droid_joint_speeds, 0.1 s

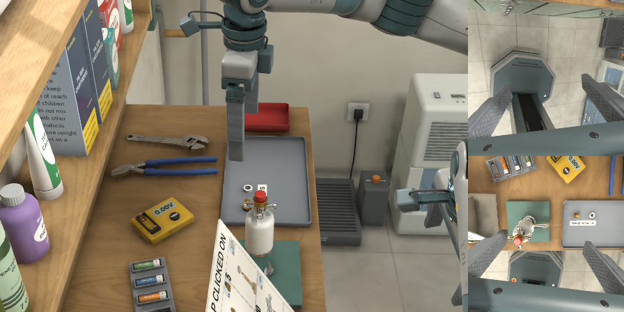R joints 108 2 -82 48 -82 108 -131, 715 0 1140, 0 0 -100, 1 -100 0, 126. L joints 102 54 -72 139 117 -83 108, 374 160 1059, -2 -33 -94, 33 -89 31, 117. Torso joints 641. Base. Camera 554 853 1775, 16 -76 -62, -98 -20 -1

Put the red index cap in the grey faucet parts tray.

[-0.08, -0.05, -0.19, 0.42, 0.16, -0.28, 0.10, 0.33, 0.03, -0.30, -0.17, 0.14, -0.66, -0.07, 0.30, 0.40, 0.000, 0.000, 0.000, 0.00]
